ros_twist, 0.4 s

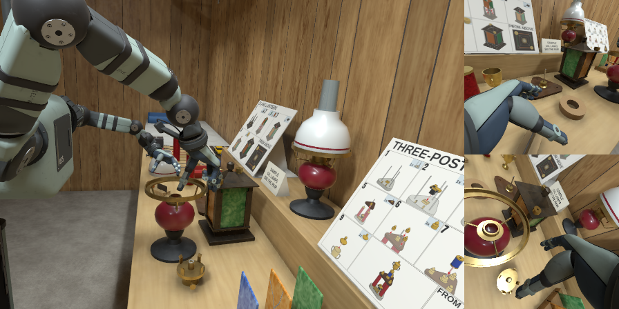R 455 -143 233, -18 -4 -98, 88 44 -18, 81, tips 13 -10 104, 20 88 105, 6 89 105, -8 34 55. L 400 364 109, -10 -81 -57, -99 13 -1, 81, tips 13 10 103, 18 -89 104, 3 -90 105, -11 -90 102. Base. Camera 345 -840 502, 25 93 -25, 97 -24 8

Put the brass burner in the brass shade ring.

right_twist: {linear: {x: -0.028, y: -0.064, z: -0.090}, angular: {x: 0.09, y: -0.16, z: 0.96}}
right_gripper: {position: 0.081}
right_thumb: {thumb_x: 0.000, thumb_y: 0.000, thumb_z: 0.000}
right_index: {index_x: 0.000, index_y: 0.000, index_z: 0.000}
right_middle: {middle_x: 0.000, middle_y: 0.000, middle_z: 0.000}
right_ring: {ring_x: 0.000, ring_y: 0.000, ring_z: 0.000}
left_twist: {linear: {x: 0.000, y: 0.000, z: 0.000}, angular: {x: 0.00, y: 0.00, z: 0.00}}
left_gripper: {position: 0.081}
left_thumb: {thumb_x: 0.000, thumb_y: 0.000, thumb_z: 0.000}
left_index: {index_x: 0.000, index_y: 0.000, index_z: 0.000}
left_middle: {middle_x: 0.000, middle_y: 0.000, middle_z: 0.000}
left_ring: {ring_x: 0.000, ring_y: 0.000, ring_z: 0.000}
cmd_vel: {linear: {x: 0.000, y: 0.000}, angular: {z: 0.000}}
